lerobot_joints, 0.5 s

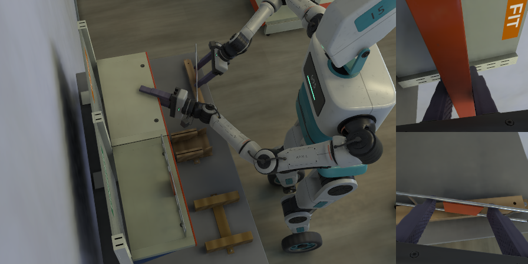R joints 30 74 -54 123 -148 58 64, 483 -346 866, 61 -4 -79, -8 -100 -1, 86. L joints 53 -8 -70 52 -60 -33 13, 711 -166 1018, 91 -41 8, -9 -2 100, 25. Torso joints 392. Base. Camera 637 831 2341, -7 -52 -85, -99 10 2
{"right_j1.pos": 29.8, "right_j2.pos": 74.0, "right_j3.pos": -53.6, "right_j4.pos": 123.4, "right_j5.pos": -148.3, "right_j6.pos": 58.2, "right_j7.pos": 64.2, "right_grip.pos": 67, "left_j1.pos": 53.0, "left_j2.pos": -8.4, "left_j3.pos": -70.4, "left_j4.pos": 52.2, "left_j5.pos": -59.7, "left_j6.pos": -33.4, "left_j7.pos": 13.4, "left_grip.pos": 19, "t1.pos": 391.6, "forward.pos": 0.0, "left.pos": 0.0, "turn_left.pos": 0.0}

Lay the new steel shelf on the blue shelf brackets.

{"right_j1.pos": 31.4, "right_j2.pos": 71.8, "right_j3.pos": -56.4, "right_j4.pos": 119.9, "right_j5.pos": -149.8, "right_j6.pos": 56.6, "right_j7.pos": 64.1, "right_grip.pos": 67, "left_j1.pos": 53.0, "left_j2.pos": -8.4, "left_j3.pos": -70.7, "left_j4.pos": 51.7, "left_j5.pos": -61.9, "left_j6.pos": -33.6, "left_j7.pos": 15.2, "left_grip.pos": 9, "t1.pos": 391.8, "forward.pos": 0.1, "left.pos": 0.0, "turn_left.pos": 0.0}
